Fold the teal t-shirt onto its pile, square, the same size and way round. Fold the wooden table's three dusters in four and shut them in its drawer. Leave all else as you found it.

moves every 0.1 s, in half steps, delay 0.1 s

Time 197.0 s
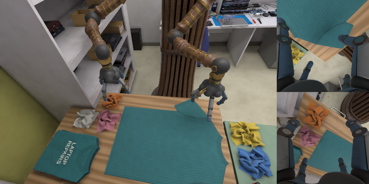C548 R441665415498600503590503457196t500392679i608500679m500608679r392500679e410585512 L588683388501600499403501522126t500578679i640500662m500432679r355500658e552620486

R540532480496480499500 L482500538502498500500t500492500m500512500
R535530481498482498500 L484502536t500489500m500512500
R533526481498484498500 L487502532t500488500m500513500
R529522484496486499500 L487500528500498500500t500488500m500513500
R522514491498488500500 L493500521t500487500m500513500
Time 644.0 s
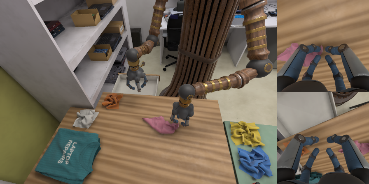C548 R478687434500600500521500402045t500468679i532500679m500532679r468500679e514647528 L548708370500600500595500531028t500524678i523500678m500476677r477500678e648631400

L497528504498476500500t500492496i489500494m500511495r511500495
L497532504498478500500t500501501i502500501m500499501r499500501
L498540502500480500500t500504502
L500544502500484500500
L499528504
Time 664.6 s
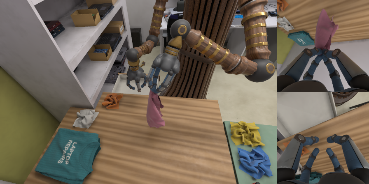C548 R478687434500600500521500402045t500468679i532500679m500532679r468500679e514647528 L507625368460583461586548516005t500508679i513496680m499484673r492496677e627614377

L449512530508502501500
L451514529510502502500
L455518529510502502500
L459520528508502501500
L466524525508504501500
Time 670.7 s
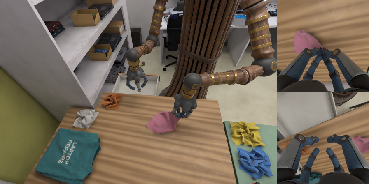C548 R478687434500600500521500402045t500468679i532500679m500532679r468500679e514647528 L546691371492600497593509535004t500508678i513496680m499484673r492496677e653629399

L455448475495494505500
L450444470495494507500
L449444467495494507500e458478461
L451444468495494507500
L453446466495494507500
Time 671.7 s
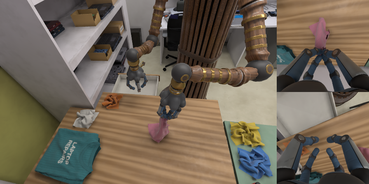C548 R478687434500600500521500402045t500468679i532500679m500532679r468500679e514647528 L522665354482598488587522544004t500508679i513496680m499484673r492496677e634621384

L511524522503484494500
L519540533505482495500e500522522
L525554545505480495500e507528534
L530560551505482493500
L532560552505482493500
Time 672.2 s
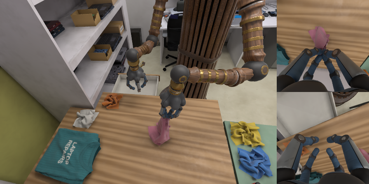C548 R478687434500600500521500402045t500468679i532500679m500532679r468500679e514647528 L525674361486598489580518558004t500508678i513496680m499484673r492496677e634627390

L531554548505482493500
L527546545505484495500
L526542543505486497500
L526542541505488497500
L528540541503488496500e513518532
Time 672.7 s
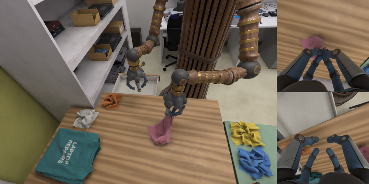C548 R478687434500600500521500402045t500468679i532500679m500532679r468500679e514647528 L534689373493599492570511571004t500508678i513496680m499484673r492496677e638636404

L528536541503488496500e513514531
L526534539505488497500
L524536538505488497500
L524534538505488497500
L526532539503490496500
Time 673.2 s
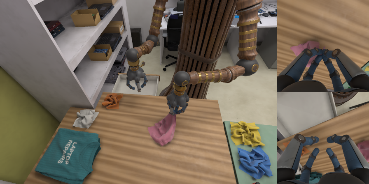C548 R478687434500600500521500402045t500468679i532500679m500532679r468500679e514647528 L541700383496600495562507579004t500508678i513495680m499484673r492496677e644641415

L527530537503490496500
L525528536504490499500e522496502
L523526534504490499500e525486482
L523526532503490496500e525480474
L521524532502492498500e522480475
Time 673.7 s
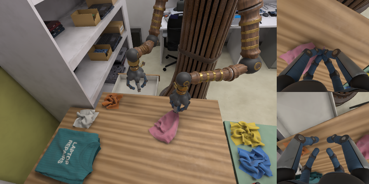C548 R478687434500600500521500402045t500468679i532500679m500532679r468500679e514647528 L548708393498600497553503585004t500508678i513495680m499484673r492496677e651640418

L522522530504492499500e518488487
L522520528504492499500e516490486
L518516527502494498500e514486478
L512508516502496498500e507488483
L503502507
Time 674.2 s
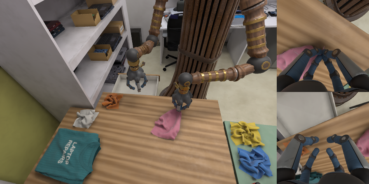C548 R478687434500600500521500402045t500468679i532500679m500532679r468500679e514647528 L554715401500600499547500588004t500508678i513495680m499484673r492496677e657636412

hold
hold
L503504505
L507510507
L507514509
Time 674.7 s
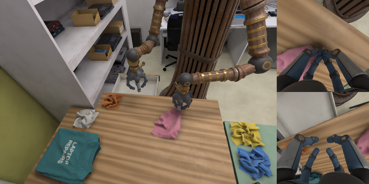C548 R478687434500600500521500402045t500468679i532500679m500532679r468500679e514647528 L554716401501600500546499589004t500508678i513495680m499484673r492496677e657635412

L506516511
L507516509
L507514507
hold
hold
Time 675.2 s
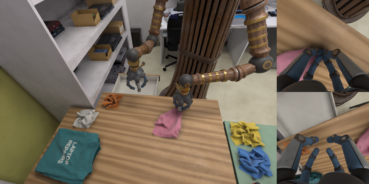C548 R478687434500600500521500402045t500468679i532500679m500532679r468500679e514647528 L556720403501600500546499589004t500508678i513495680m499484673r492496677e659635412

hold
Li476505485m501508496r518504488
Lt500496495i487505490m501501499r507504493
Lt500514501i508505497m501489504r487504500
Lt500527502i523505499m501480506r474503502
L499500504t500526501i525503501m501478507r472502504
Lt500517500m501487503
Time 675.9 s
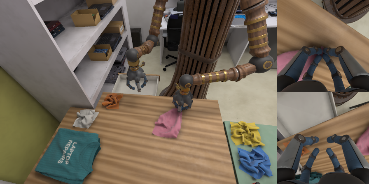C548 R478687434500600500521500402045t500468679i532500679m500532679r468500679e514647528 L557721403501600500546499589026t500521679i519500677m499475676r482500676e659635412

Lt500506499i508500501
Lm500499500r497500500
hold
hold
L502500502
L502502502
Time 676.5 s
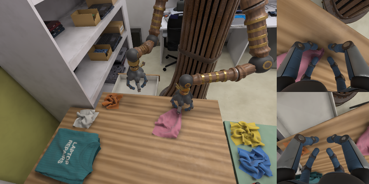C548 R478687434500600500521500402045t500468679i532500679m500532679r468500679e514647528 L556721404501600501546499589055t500537679i538500679m500463679r463500679e659635413

L500502502
L500502502
L500504502
L502502502m500499501
L502502502500500500500
Lm500498501
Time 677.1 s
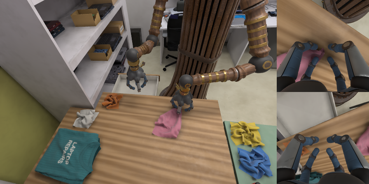C548 R478687434500600500521500402045t500468679i532500679m500532679r468500679e514647528 L556721403500600500546500589054t500537679i538500679m500464678r463500679e659635413

hold
hold
Lm500497502
hold
hold
Lm499496502
hold
hold
Lm499495502
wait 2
L502476502t500496500i495500500m500502501r504500500
L502452502m500503500
L500442502t500499499i498500499m500504498r502500499e502484474
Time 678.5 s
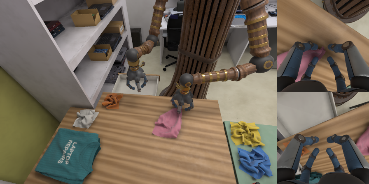C548 R478687434500600500521500402045t500468679i532500679m500532679r468500679e514647528 L557718403500600500546500589052t500535679i536500679m500463680r464500679e659635412

L498444502500498500500t500494498i491500497m500511496r509500497e498478459
L493452495500488500500t500498500i497500499m500503499r503500499e492490476
L486460486500476500500t500493498i490500497m500509497r510500497
L472464471500472500500t500490496i485500493m500514494r515500493
L460466457500470500500t500502501i504500502m500496502r496500502
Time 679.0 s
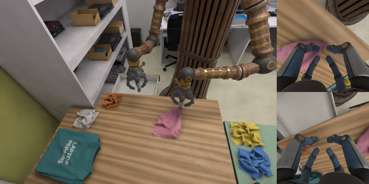C548 R478687434500600500521500402045t500468679i532500679m500532679r468500679e514647528 L554705400500600500535500594035t500529677i526500676m500474676r474500676e659633408

L450470445500468498500
L441474436500468500500
L437480435498468500500m500495502e423512490
L439486438498468500500e425502478
L440492442498468502500e431496477
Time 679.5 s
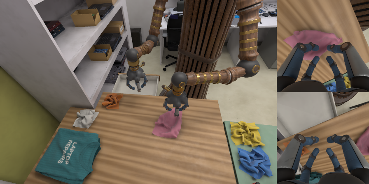C548 R478687434500600500521500402045t500468679i532500679m500532679r468500679e514647528 L539698384501600502505498600045t500532678i532500679m500468679r468500679e641638408

L443496448496468501500i501500500e437492476
L443500452496468501500e440488472
L443502454496470501500e440484470
L444506459496472501500e442480470
L444508461498472502500e444478471
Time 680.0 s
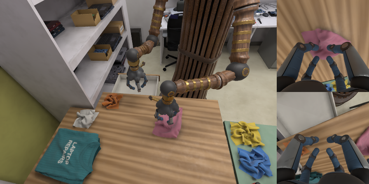C548 R478687434500600500521500402045t500468679i532500679m500532679r468500679e514647528 L523698370501600502475499597045t500532678i533500679m500467679r468500679e623635401

L445508463497474504500e446478473
L449510467495476503500e449478478
L454512470496478501500
L461512476498482502500
L476506486498490502500
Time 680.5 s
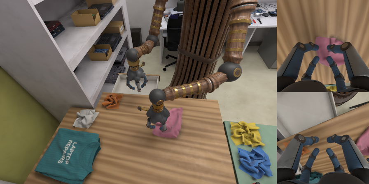C548 R478687434500600500521500402045t500468679i532500679m500532679r468500679e514647528 L509702360501600501453499588045t500532678i533500679m500467679r468500679e608630395

L492500497498496502500
hold
hold
L502514502500504502500
L500530502498508502500
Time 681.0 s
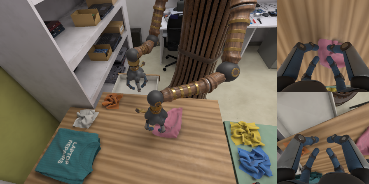C548 R478687434500600500521500402045t500468679i532500679m500532679r468500679e514647528 L507702359500600501450500587045t500532678i533500679m500467679r468500679e605628394

L502540502498510500500
L501544504498510500500
L501546504498508502500e492500501
L500544502500506502500
L500538500
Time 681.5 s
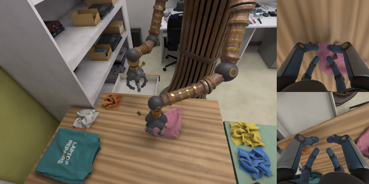C548 R478687434500600500521500402045t500468679i532500679m500532679r468500679e514647528 L507715359500600500457500590045t500532678i533500679m500467679r468500679e604630396

L500532502
L502518502
hold
hold
hold
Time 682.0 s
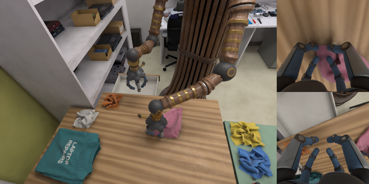C548 R478687434500600500521500402045t500468679i532500679m500532679r468500679e514647528 L507721359500600500458500591045t500532678i533500679m500467679r468500679e603630397

hold
L500500502
L500502502
L502504502
L502504502
L501504504
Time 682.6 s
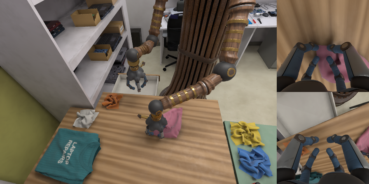C548 R478687434500600500521500402045t500468679i532500679m500532679r468500679e514647528 L507722359500600500458500591045t500532678i533500679m500468679r468500679e602630397

hold
Lt500501501
hold
Lm500499501
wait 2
Lt500496500i495500500m500504500r505500500
hold
Lt500495500i495500500m500504500r505500500
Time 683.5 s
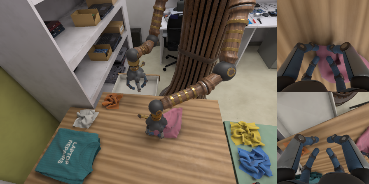C548 R478687434500600500521500402045t500468679i532500679m500532679r468500679e514647528 L507722359499600500458500591041t500530679i531500679m500470678r470500679e602630397

Lt500496500i495500500m500504500r505500500
Lt500496501i495500500m500504501r505500500
Lt500496501i495500500m500504501r505500500
Lt500496500i495500500m500504500r505500500
Lt500495500i495500500m500505500r505500500
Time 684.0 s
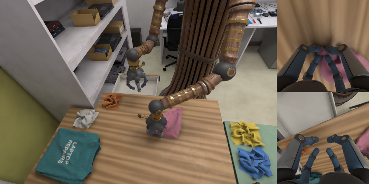C548 R478687434500600500521500402045t500468679i532500679m500532679r468500679e514647528 L507721359499600500458500591027t500523679i523500679m500476679r477500679e602630397

Lt500495500i495500500m500504500r505500500
Li495500500m500504501r505500500
Lt500496501i495500500m500504501r505500500
Lt500496501i494500500m500504501r506500500
Lt500495500i494500500m500505500r506500500
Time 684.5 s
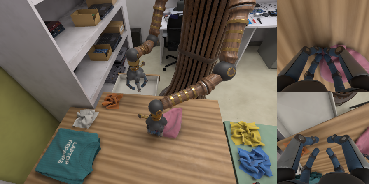C548 R478687434500600500521500402045t500468679i532500679m500532679r468500679e514647528 L507721359500600500458500591013t500516679i516500679m500483679r483500680e602630397

Lt500494500i494500500m500506500r507500499
Lt500494500i493500499m500506500r507500499
Lt500498499i497500498m500504499r508500498
L502506502m500502498r510500500
L502506502t500492496i490501495m500509495r509500495
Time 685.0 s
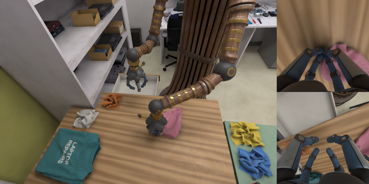C548 R478687434500600500521500402045t500468679i532500679m500532679r468500679e514647528 L507721359500600500458500591007t500513681i514499681m500486681r487500681e602630397

L500504502t500486493i481501490m499518491r516499489
Lt500481490i473501484m499525485r523499482
Lt500481489i472501483m500526484r525499482
hold
Lr525499483
L501504504
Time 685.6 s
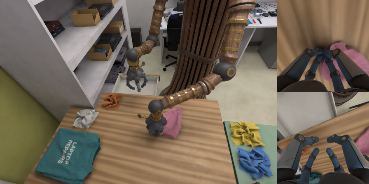C548 R478687434500600500521500402045t500468679i532500679m500532679r468500679e514647528 L507721359500600500458500591003t500510680i513499680m500487680r489501680e602630397

hold
hold
hold
L502506502
hold
hold
L502504502
hold
hold
hold
L501506504
hold
L502504502
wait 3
L509484509500504500500
L518462515500508500500
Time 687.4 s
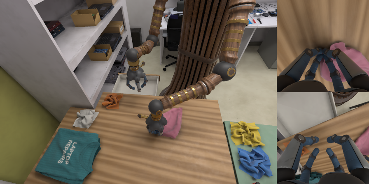C548 R478687434500600500521500402045t500468679i532500679m500532679r468500679e514647528 L507721359499600500458500591003t500510680i513499680m500487680r489501680e602630397

L522448516498510500500
L521444518500510500500
L521444518500510498500e522498491
L519444517500512498500e520494487
L520444515500512498500
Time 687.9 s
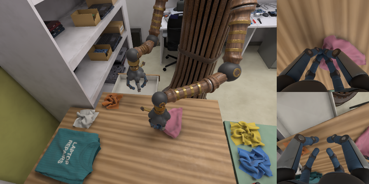C548 R478687434500600500521500402045t500468679i532500679m500532679r468500679e514647528 L512708363499600499466500594003t500510680i513499680m500487680r489501680e611633398

L520444515500512498500
L518446513500514498500
L516448513500514498500
L514450512498518500500e511488484
L510454514494522501500e515488482
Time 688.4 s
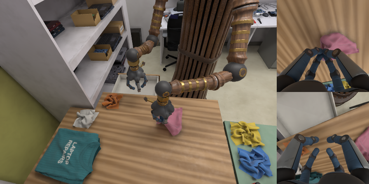C548 R478687434500600500521500402045t500468679i532500679m500532679r468500679e514647528 L517693366499600499478501598003t500510680i513499680m500487680r489501680e617633397

L510456512492524501500
L512456512491526503500
L512456512491528503500
L510458512491528503500
L510458512491528503500
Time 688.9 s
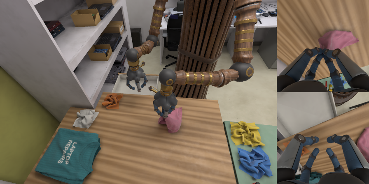C548 R478687434500600500521500402045t500468679i532500679m500532679r468500679e514647528 L520681369496600491502509600003t500510680i513499681m500487680r489501680e624631395

L511460510489528502500e522484479
L511460510489528502500e522482477
L509460509489528502500e521482481
L508462511489530502500e521482481
L509462509489530502500e523480481
